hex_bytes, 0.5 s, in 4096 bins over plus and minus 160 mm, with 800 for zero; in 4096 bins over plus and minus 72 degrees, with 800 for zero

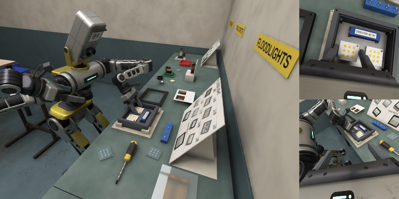R -300 319 569, 56 53 64, 74 4 -68, 110. L -48 524 783, 54 82 -19, -33 0 -94, 64. Base. Camera 566, 2 50 86, 100 -4 0

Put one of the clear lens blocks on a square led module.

5C3AAF9A07756F387E55797D7536198008008006B0800800800
